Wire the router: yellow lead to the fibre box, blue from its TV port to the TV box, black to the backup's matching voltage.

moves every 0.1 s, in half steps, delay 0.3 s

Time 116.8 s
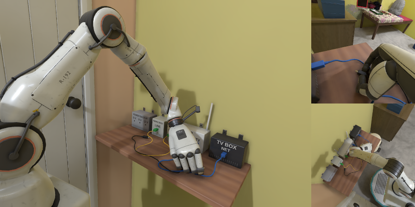C513 R551601401538592503503502400003t525548654i526583656m509561605r486557594l469555584e464478376

Rt500508497i501492496m500501498r500500498l501500499
Rt502517492i503484491m500500496r500500496l501501496
Rt503523489i505478487m500500495r500500496
Rm500500495r500500496l501501496
Rm500500495r500500496l501501497
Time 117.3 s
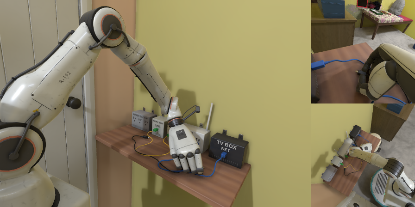C513 R551601401538592503503502400000t525551654i526580656m509562603r486557593l470555584e464478376

Rt503523489m500500496r500500496l501501497
R498496498m500500496r500501496l500501497
R490480500i505478487m500500496r500501496l500501497
R478460502t503521489i505479487m500500496r500501496l500501497
R469442507502494502500t502517491i504482490m500500496r499501496l500501497
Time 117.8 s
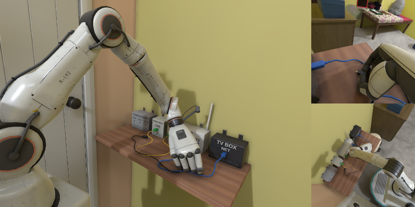C513 R551601401538592503503501400000t525551654i526580656m509562596r486557587l470557578e464478376

R464436514505486503500t502513494i503486493m500501496r499501496l500501497
R466442524507478503500t502514493i503485492r499501497
R467452532509472505500t502517492i503483491m500502498r500502498l500501499
R468464536509468505500t503519491i504481489
R470474536509468505500t503521489i505479487m500501500r500503500
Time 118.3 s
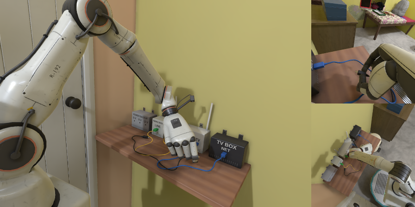C513 R544590403537593506509503400000t524551654i526580657m509562590r486558581l469559573e456471370

R470484538511468506500t503523488i505477486
R470490536511468506500
R470498536511468504500
R470504538511468504500i505477485
R470510538511468506500
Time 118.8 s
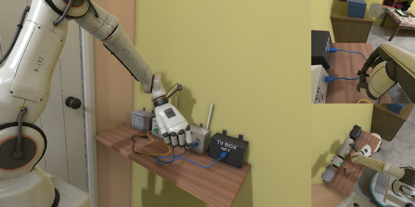C513 R535581415528593526539513409000t524551654i526580657m509564588r486561579l469560572e445464361

R472514535511470504500
R477518530509474505500
R480518526507476505500
R483514521507480503500
R485512517507484503500
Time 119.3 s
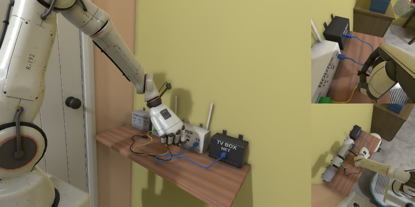C513 R526584426514591540563523426000t523552654i526580657m509564588r486562579l469560572e440461356

R488510514506488501500t504521489i504479486
R493508509504492501500t505522489i505478486
R494504503t504521489
Rt503517491i503482489m500501499r499501498l500500499
Rt503513494i503486492m500501498l500500498
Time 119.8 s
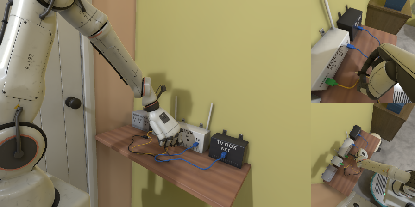C513 R522587432505589546574528438000t524552654i527580657m509564588r486562579l469560572e439461355

Rt503510496i502489494m500500499l500500499
Rl501500500
Rm500499501r500500501l501500501
hold
hold
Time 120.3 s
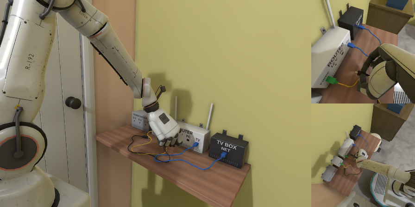C513 R521588432505588547574528439000t524552654i527580657m509565587r485562578l468560571e439461355

hold
R513504514498506500500
R524510530498512500500
R529514540496514501500t503512495i501488493m500500501r500499500l501499501
R529510538498514498500t503514493i502486491
R526506532500510498500t504517492i503483490
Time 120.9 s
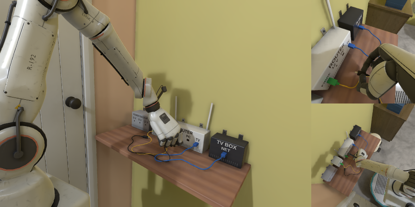C513 R523588434506589546572528436000t524551654i527580657m509564588r486562579l468560571e441462357

R521502525t504519491i504481489
R516500520500500500500t504521489i503479487
R513498516t503517492i502483490r500501499l500501499
R512498512t503513494i502487492m500501498r500501498
R510496510t502510495i498489493m500501499
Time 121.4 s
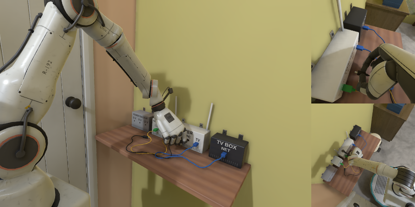C513 R530591443510590543566527430000t525552654i528580657m509564589r486561579l469559572e448467368

R508498509i494489493r499500500
R508498509t503511495i501489494m500499501
R508498509r500500501l501499501
R507496507t503513495i502488494
R505496507t504515493i503486492m500500501
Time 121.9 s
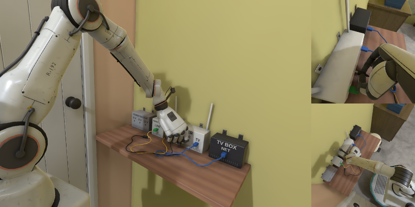C513 R533591447509590543566527430000t525551655i526579657m509565587r486562578l468560571e450469371

Rt504517492i503484491
Rt505519491i504482489
Rt505522489i505480487
Rt505524488i505478486
hold
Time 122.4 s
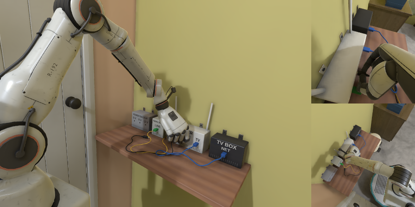C513 R534591448510590543566527430000t524551654i526580657m509564589r486562579l468559572e451470372

R502500500
R505500503
R507500507t505521489i504480487
R507498507t506523488i505478486
R508498511
R511498514
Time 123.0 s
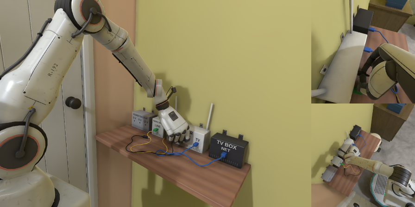C513 R535591449510590543567527430000t524551654i526580657m509564589r486562579l468559572e451470372

Rt505523488i505477486
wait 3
R509500515
R509500517
R511500514
R512500512
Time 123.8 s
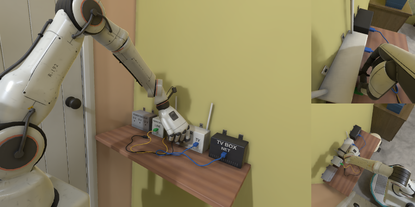C513 R535591449510590543566527430000t522552654i526580657m509564589r486562579l468559572e451471373

R508500509
R503500504
R498500500
R495500497
hold
R498500498
Rt504521489i505479487
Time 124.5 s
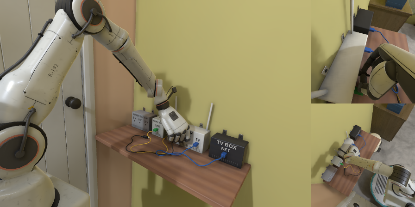C513 R535591449510589544566527430000t522552654i526580657m509564589r486562579l468559572e451470373

Rt504523488i505477485
Rt504521489i505479487
Rt503518491i504482489m500500499
Rt503520490i504480488
R500500502t504522488i505478486
R503498504t504521489i505479487
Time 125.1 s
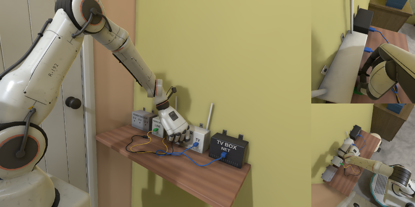C513 R535591449510589544566527430000t523551654i526580657m509564589r486562579l468559572e451470372

R505498507t503517491i503482489r500500499
Rt504520490i504480487
Rt505521489i504478486
Rt504522489i501478486m500500501r499500500
Ri503477486
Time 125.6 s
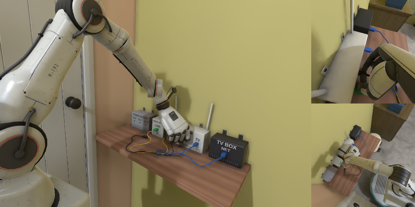C513 R535591449509590543566527430000t522552654i527580657m509564588r486562579l468559572e451471373

hold
R503500506t507522489i505477485
R505500507
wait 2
R503500506t505516493i503483490
R500500502t501505498i501495497
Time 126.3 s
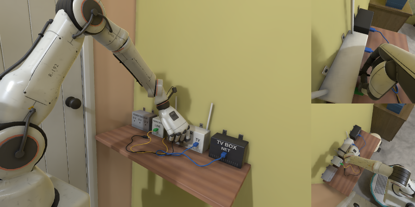C513 R535591449510590543566527430000t520552654i526580657m509564589r485561579l468559572e452471373

R498500500t500499500i500501500
Rt500498500i500501500
Rt500498500i500502500
R500496500t500498500i500502500
R495484493t501494501i499507500m500499503r500499502l500499502
R487470484t502494500i499506499m500499508r500498506l501498505
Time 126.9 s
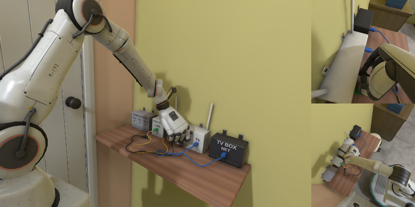C513 R535591449510590544566527430001t520551654i525582657m509564589r485561579l468559572e451470373

R475460470t503497500i500504499m500499508r501495507l502496506
R467460459i500500499m500500509r500498508l501498507
R466468457t502501501m500499508
R471480462m500498505r500500506l501500505
R482490479m500500503r500500503l501500502
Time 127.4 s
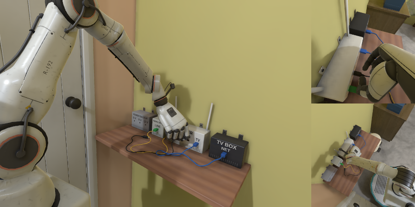C513 R532586446510589544566527430010t522545654i525589657m509563596r486558585l469556577e448467368

Rm500500502r500500503l501500503
Rr500500502
hold
R498498498t500498500i500501500
R488494502498496498500
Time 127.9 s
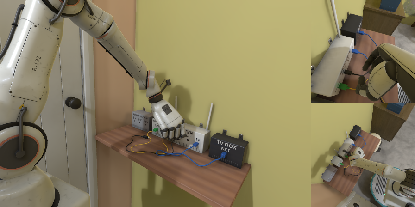C513 R526581439510589544567527430008t524545655i525588656m509561604r486558593l470555584e442463360

R479488506495492497500i500501500
R479490508491484495500
R483494507485476494500
R485496507483472493500
R483494507482470491500
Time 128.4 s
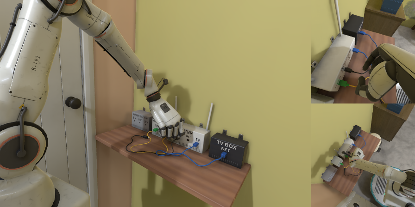C513 R523579440509590542570524433011t524544655i525589656m509561605r486557594l470555585e441463360

R481494507482470489500
R479494508484470491500
R477494508484470491500
R475494508482470491500
R475494510482472491500
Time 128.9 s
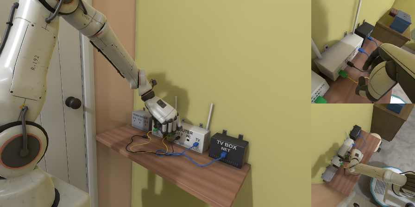C513 R519579442508596528587507451011t524544655i525589656m509561605r486557594l470555585e438462360

R475496510482472491500
R475496510482470491500
R475496510484470491500
R475498510484470491500
R476498512482470491500
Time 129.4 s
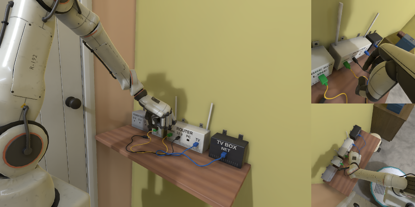C513 R512578444511599513597493478011t524544655i525590656m509561605r486557594l470555585e435462360

R478498512483470493500
R478500514485472493500
R478500514484472491500
R478502516482470491500
R480504516482470491500
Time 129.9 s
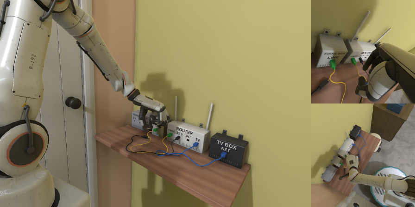C513 R506578447517598500598483508011t524544655i525590656m509561605r486557594l470555585e433461360

R480504516485470493500
R481504518485470493500
R481506520484470491500
R483508519482470491500
R483508519482470491500
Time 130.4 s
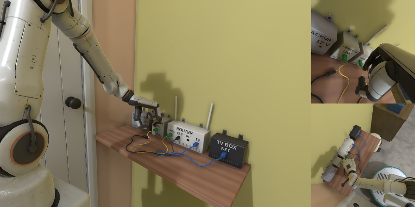C513 R501578450527596490591478536011t524544655i525590656m509561605r486557594l470555585e432462361

R483506521485472493500
R485508521485472493500
R487510520484470491500
R485510521484470491500
R483510521485470493500
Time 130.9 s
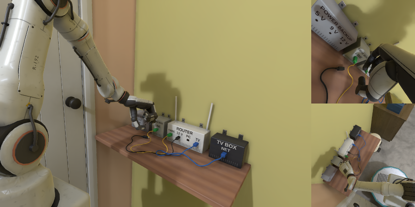C513 R497581457540590483573480565011t524544655i525590656m509561605r486557594l470555585e431463364

R485508521485470493500
R487510518485470493500
R485510519485470493500
R487508517485474493500
R489506516486476492500
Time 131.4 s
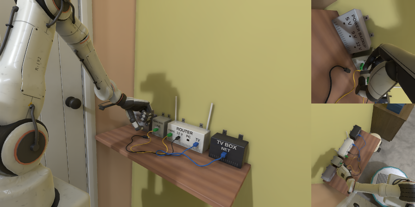C513 R494583462552583481552486584011t524544655i525590656m509561605r486557594l470555585e430464367

R490506512489480496500
R493506509491484495500
R495504507493488497500
R497502505496490499500
R498498500
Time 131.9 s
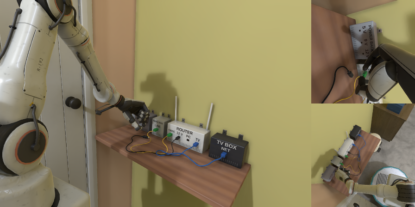C513 R491585467562576483530497595011t524544655i525590656m509561605r486557594l470555585e430465370

R500498498500498500500
hold
hold
hold
hold
R501498496
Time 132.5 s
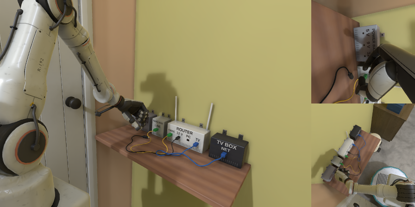C513 R490586469565574485522500597011t524544655i525590656m509561605r486557594l470555585e430465371

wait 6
R508518497499502492500
R511536496497504484500
R514546498497502482500
R512540498497502482500
R511534496
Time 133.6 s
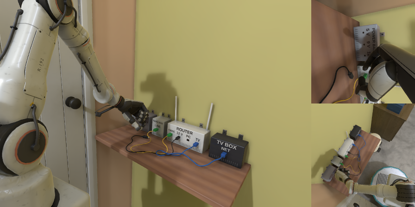C513 R491587468566573484523500597011t524544655i525590656m509561605r486557594l470555585e431466372

R511528494
R511520494
R505514495
R502506498
hold
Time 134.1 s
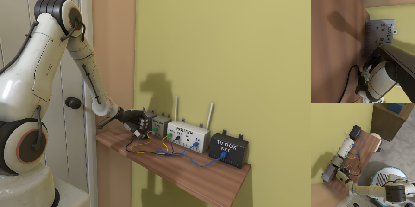C513 R494597468574565481525499597011t524544655i525590656m509561605r486557594l470555585e432472383

Rt501500500
R502504498500500500500
Rt501503501i500498501
Rt501505501i500496501
R499504496
Rt501504500i500495500
Ri501495500
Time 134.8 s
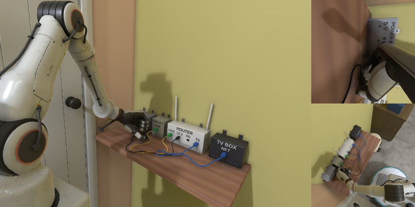C513 R496599468574565482525499597011t523543654i525589656m509561605r486557594l470555585e432473384

Rt501503500i501494500
Rt501503500i501494500
Rt501504500i501494500
Ri501494499
Rt501503498i501495497r500500499
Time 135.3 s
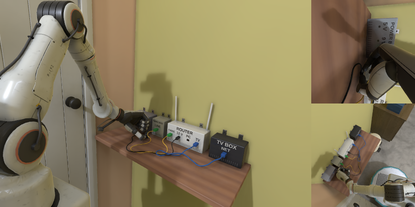C513 R495599468574565482525499597003t524549655i525584657m509561605r486557594l470555585e432473384

Rt502511493i503487492m500500497r500500496l501501497
Rt503520489i504480488m500499495
Rt503521488i504479487r500500496l501501496
Rt503521489i504478487m500500495r500500496l501501496
Rm500500495r500500496
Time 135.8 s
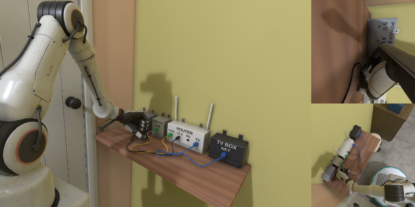C513 R496599468574565482525499597000t524552654i526581656m509561604r486557592l470556584e432473384

Rr500501496l500501497
Rm500500496r500501496l500500497
R497502494m500500496r500501496l500501497
R487488496
R476472500500496500500m500501497r499501497l500501497
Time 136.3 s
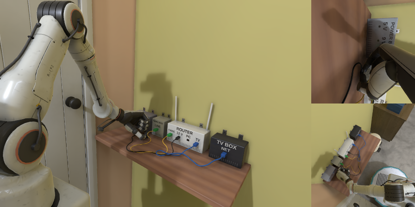C513 R496599468574565482525499597000t524552654i526581656m509561596r486557587l470557578e432473384

R474464500500484500500
R477468496500472500500t503517491i504481490m500502498r500501497l500501497
R479470496500466500500i504482490m500502498r500502498
R477470498500466502500t503519490i504480488
R480470501500466502500t503521488i503478486r499502500
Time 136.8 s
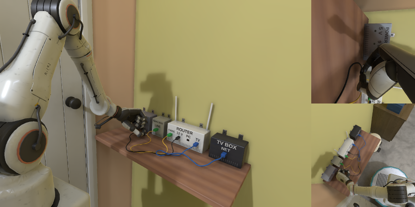C513 R491594468575565486520499598000t524552654i526581656m509562591r486559581l469559573e430470380

R482472503500464500500
R488478502500464502500t504521489l500500501
R494484501500466502500
R498488498500470502500
R498488500500472502500
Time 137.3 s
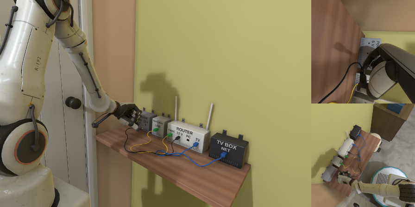C513 R485587470576564510487499599000t523552654i528580657m509564589r485561579l469560572e430463366

R496488501500472502500
R498488500500472502500
R498488500500474502500
R498488502500474502500
R499488504500472500500
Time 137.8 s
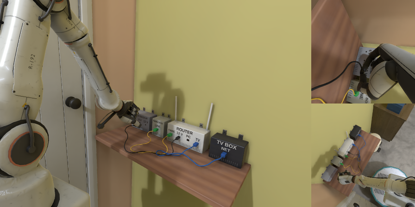C513 R484583472570564532460499591000t523552654i528580657m509564589r485561580l468560572e432461359

R499488504500472500500
R497488505500472502500t506521489l501500500
R497488505500474502500
R499488504500476502500
R501492504498480502500
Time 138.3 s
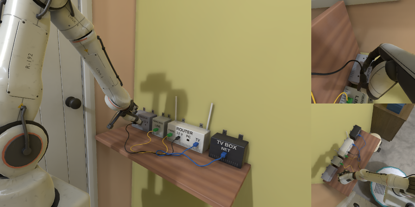C513 R482580474561563548438500578000t523552654i528580657m509564589r485561580l468560572e434461356

R500494502498486500500
R500496500500490500500t505519490i502480488r500500499
R500496500t505517491i502482489
Rt504513494i501486492m500501498r500501498l500501499
Rt504509496i501490495
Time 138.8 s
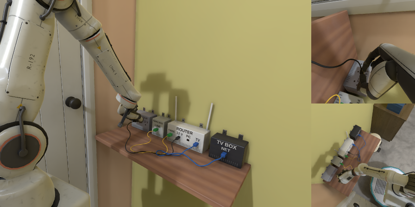C513 R481578476550564559424500565000t524552654i528580657m509564589r485561580l468560572e437461357

R500498498t502510495i502491495m500500499l501500500
Rm500500501
hold
Rr500500501
hold
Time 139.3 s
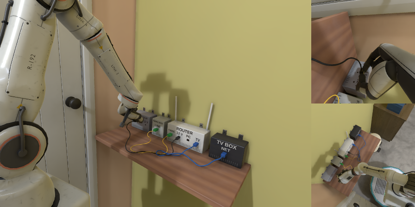C513 R481577476548564560422500562000t526551654i526580657m509565587r485562578l468560571e438461357

hold
R507518505500498500500
R514538512500494500500
R517548517502492500500t502511495i502490495
R518544519502492500500t501510495i501491495
R520530519t501510496
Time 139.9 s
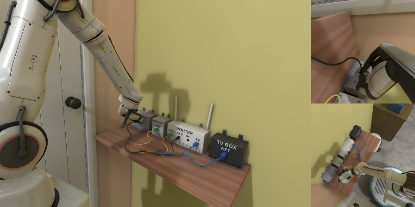C513 R481579477548564561422500562000t526551654i526580656m509565588r486562579l469560572e439462359

R520514519
R515504516t501512494i502488494
R513500514t502510495i502491495
R512496512
R510498510
